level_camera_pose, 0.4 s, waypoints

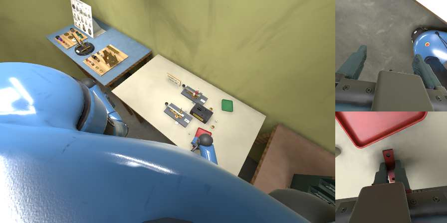R 205 841 121, 0 100 0, 77 0 -63, 17. L -451 732 413, 0 100 0, 93 0 -37, 94. Base. Camera 855, 0 90 43, 100 0 0
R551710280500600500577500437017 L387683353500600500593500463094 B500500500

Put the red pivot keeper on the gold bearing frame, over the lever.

R538693308500600500577500437000
